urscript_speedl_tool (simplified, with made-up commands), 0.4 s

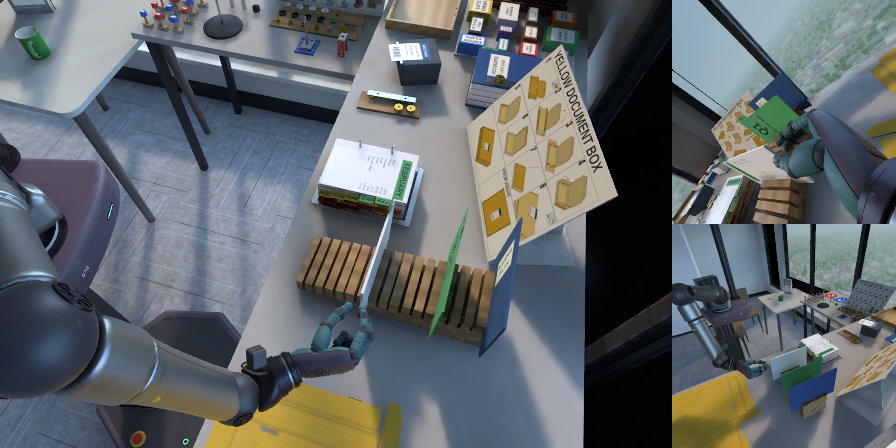R 18 723 281, 40 14 91, 92 0 -40, 9, tips 15 35 125, 23 59 125, 6 59 125, -10 40 66, -21 39 59. Base. Camera 882, -1 84 54, 100 2 0

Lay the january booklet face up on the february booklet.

speedl(in_tool([0.006, -0.002, 0.038, 0.00, 0.00, 0.00]), a=5)
rq_move(231)
set_thumb([0.000, 0.000, 0.000])
set_index([0.000, 0.000, 0.000])
set_middle([0.000, 0.000, 0.000])
set_ring([0.000, 0.000, 0.000])
set_little([0.000, 0.000, 0.000])
set_base([0.000, 0.000, 0.000])
